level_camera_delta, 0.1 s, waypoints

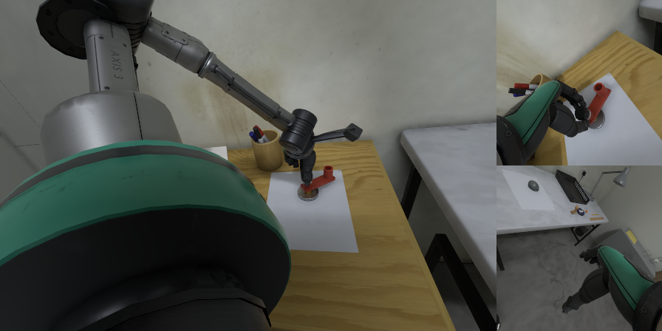R 420 197 -270, 0 100 0, 92 0 39, 96, tips 15 -12 123, 21 106 124, 4 106 125, -13 107 122, -28 104 102. L 76 412 478, -1 100 0, -13 0 -99, 25, tips 15 -21 124, 24 -60 126, 6 -61 125, -10 -40 66, -21 -39 60. Base. Head 67 32. Camera 462, -12 59 80, 98 20 0

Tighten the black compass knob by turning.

R500500500 L501501499500526499484t500493499i500502500m500500499l500500500 B500500500 E498500
